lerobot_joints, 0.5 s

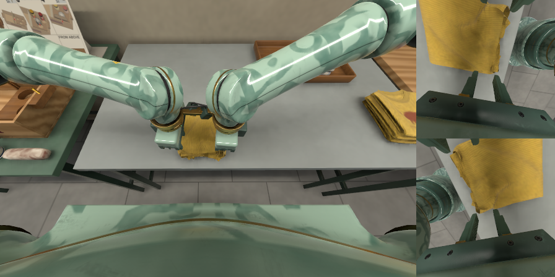R joints 114 18 -109 129 111 -88 52, 349 -45 893, 10 -1 -100, 99 -9 10, 34. L joints 103 30 -100 133 112 -100 40, 353 86 892, 8 -1 -100, -99 9 -8, 34. Torso joints 256. Base. Head 0 63. Camera 164 0 1270, 45 0 -89, 0 -100 0
{"right_j1.pos": 114.2, "right_j2.pos": 17.5, "right_j3.pos": -108.7, "right_j4.pos": 128.7, "right_j5.pos": 111.2, "right_j6.pos": -87.5, "right_j7.pos": 51.7, "right_grip.pos": 31, "left_j1.pos": 103.5, "left_j2.pos": 29.7, "left_j3.pos": -99.8, "left_j4.pos": 133.2, "left_j5.pos": 111.5, "left_j6.pos": -99.9, "left_j7.pos": 39.7, "left_grip.pos": 31, "t1.pos": 255.9, "forward.pos": 0.0, "left.pos": 0.0, "turn_left.pos": 0.0, "pan.pos": 0.0, "tilt.pos": 62.9}

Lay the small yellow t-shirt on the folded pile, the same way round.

{"right_j1.pos": 113.8, "right_j2.pos": 21.7, "right_j3.pos": -105.2, "right_j4.pos": 112.0, "right_j5.pos": 123.9, "right_j6.pos": -91.3, "right_j7.pos": 30.7, "right_grip.pos": 35, "left_j1.pos": 104.3, "left_j2.pos": 28.0, "left_j3.pos": -95.1, "left_j4.pos": 113.2, "left_j5.pos": 124.1, "left_j6.pos": -103.2, "left_j7.pos": 21.8, "left_grip.pos": 35, "t1.pos": 255.0, "forward.pos": 0.2, "left.pos": -0.1, "turn_left.pos": 0.0, "pan.pos": 0.0, "tilt.pos": 62.9}
